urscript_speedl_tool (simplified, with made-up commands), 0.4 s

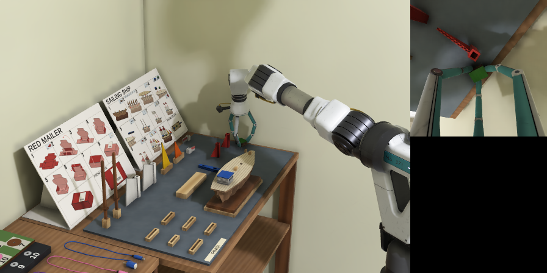R 157 1093 2381, 8 98 18, 34 -19 92, 33, tips 0 -23 199, 20 11 199, -19 11 199. Base. Camera 1118, 0 41 91, 100 -1 0

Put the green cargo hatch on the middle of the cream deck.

speedl(in_tool([-0.013, -0.017, -0.124, 0.01, -0.03, 0.12]), a=5)
rq_move(231)
set_thumb([0.000, 0.000, 0.001])
set_index([0.003, 0.003, 0.003])
set_middle([-0.007, 0.002, 0.002])
set_base([0.000, 0.000, 0.000])
